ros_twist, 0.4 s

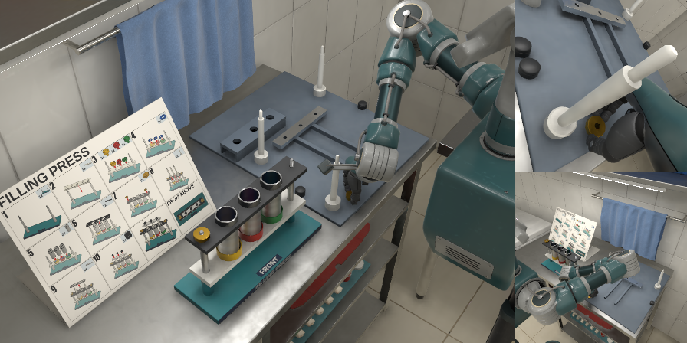R 363 -93 28, 0 -1 -100, 67 -74 1, 26, tips 15 24 124, 24 65 125, 7 65 125, -10 40 65, -21 40 58. Base. Camera -121 808 1036, 48 -55 -68, -76 -65 -1

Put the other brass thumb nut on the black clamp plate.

twist: {linear: {x: 0.032, y: -0.017, z: 0.050}, angular: {x: 0.00, y: 0.00, z: 0.00}}
gripper: {position: 0.011}
thumb: {thumb_x: 0.000, thumb_y: -0.004, thumb_z: 0.002}
index: {index_x: -0.001, index_y: -0.003, index_z: 0.000}
middle: {middle_x: -0.002, middle_y: -0.001, middle_z: 0.001}
ring: {ring_x: 0.000, ring_y: 0.000, ring_z: -0.006}
little: {little_x: 0.002, little_y: 0.003, little_z: -0.004}
cmd_vel: {linear: {x: 0.000, y: 0.000}, angular: {z: 0.000}}
